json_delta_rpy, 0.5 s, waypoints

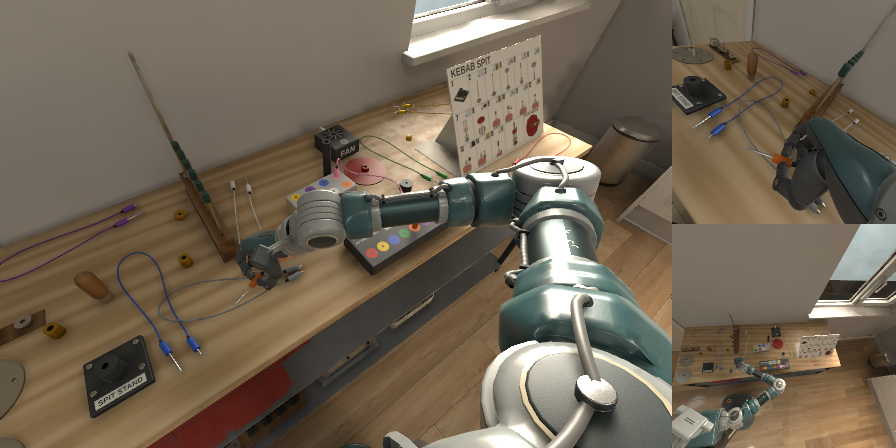R 461 -65 73, -13 30 -95, 92 39 0, 1, tips 18 35 107, 19 57 109, 6 46 62, -10 43 55, -22 42 50. Base. Camera 120 -43 595, 56 -33 -76, -51 -86 0

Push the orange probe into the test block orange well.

{"arm": {"position": {"x": 30.6, "y": -110.1, "z": 162.6}, "rotation": {"roll": -13.1, "pitch": -5.5, "yaw": 4.9}, "grip": 0.00, "thumb": {"thumb_x": 0.9, "thumb_y": 7.3, "thumb_z": -3.3}, "index": {"index_x": 0.9, "index_y": -7.8, "index_z": -4.2}, "middle": {"middle_x": 0.0, "middle_y": 0.0, "middle_z": -0.1}, "ring": {"ring_x": -0.1, "ring_y": 0.2, "ring_z": -0.4}, "little": {"little_x": 0.4, "little_y": 0.0, "little_z": 0.1}}, "base": {"forward": 0.0, "left": 0.1, "turn_left": 0.0}}
